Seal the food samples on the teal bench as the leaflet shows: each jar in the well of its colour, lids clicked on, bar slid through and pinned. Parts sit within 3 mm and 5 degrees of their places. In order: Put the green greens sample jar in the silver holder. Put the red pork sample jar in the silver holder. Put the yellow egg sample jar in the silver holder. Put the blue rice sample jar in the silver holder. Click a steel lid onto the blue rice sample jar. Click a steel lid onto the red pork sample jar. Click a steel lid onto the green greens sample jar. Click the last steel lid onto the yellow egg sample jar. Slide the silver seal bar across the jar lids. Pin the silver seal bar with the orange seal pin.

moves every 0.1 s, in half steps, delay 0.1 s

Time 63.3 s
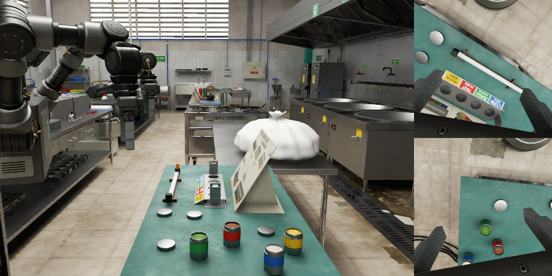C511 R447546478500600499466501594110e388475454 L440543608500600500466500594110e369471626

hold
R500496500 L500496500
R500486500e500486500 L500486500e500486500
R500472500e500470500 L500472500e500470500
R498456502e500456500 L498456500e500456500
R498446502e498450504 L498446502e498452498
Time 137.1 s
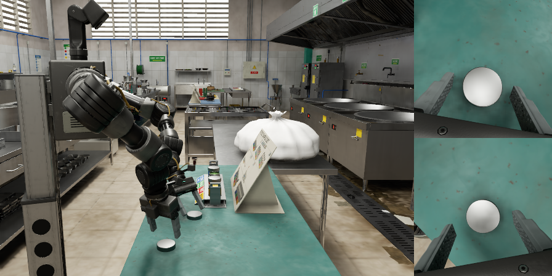C511 R469621499513597522587500450080e440515438 L489629557547574453429500429080e449549647

L501508496500500500460
L502502502500500500460
L500500502500500500460
L500500502500500500460
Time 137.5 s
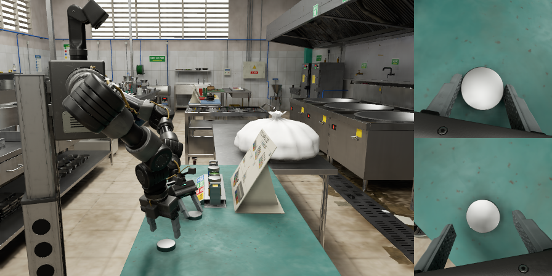C511 R469621499513597522587500450080e440515438 L489631557547574453429500429057e448551647

L500500500500500500490
L500494502500500500490
L499470510500500500490
L495446524
L490434559
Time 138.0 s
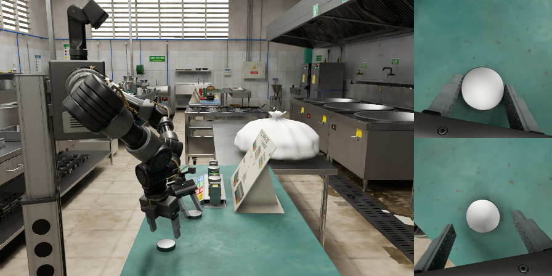C511 R469621499513597522587500450080e440515438 L489626558547574453429500429057e449548650

L482440596
L480450622
L481458629
L493460632
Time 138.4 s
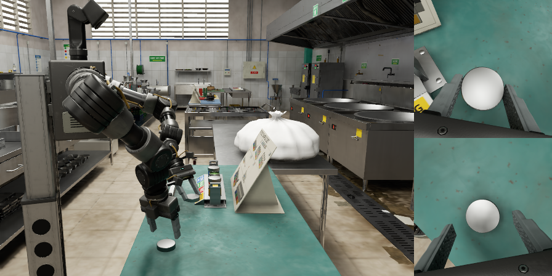C511 R469621499513597523587500450080e440515438 L486616576547574453429500429057e449540672

L507458632
L522456628500500500500e468444611
L534454625e465440600
L547454621e465440586
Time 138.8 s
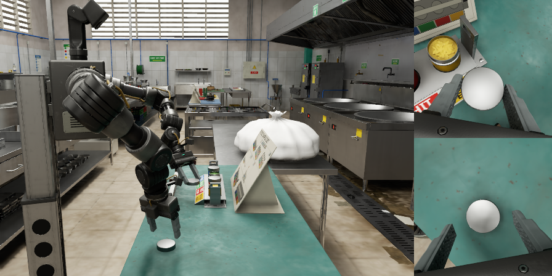C511 R469621499513597522587500450080e440515438 L488608601548574453429500429057e443529694

L557456618
L564460615
L566470613
L565496607
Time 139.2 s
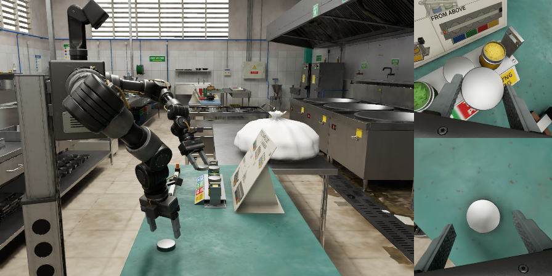C511 R469621499513597522587500450080e440515438 L499600623547574453429500429057e437521707

L556524594
L540552566
L521564537
L508548513
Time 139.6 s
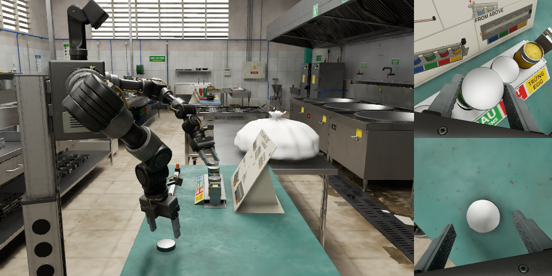C511 R469620499513597522587500450080e440515438 L509605639547574452429500429057e434525709

hold
hold
hold
hold
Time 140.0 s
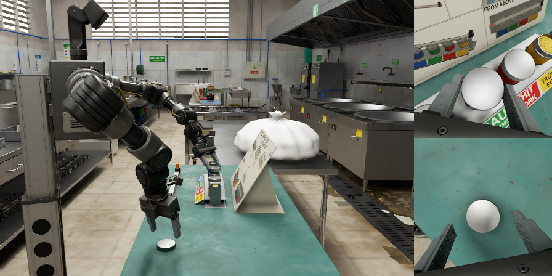C511 R469621499513597522587500450080e440515438 L509609640547574453429500429057e434527708

L500510500
L498518500
L498522500
L500520500
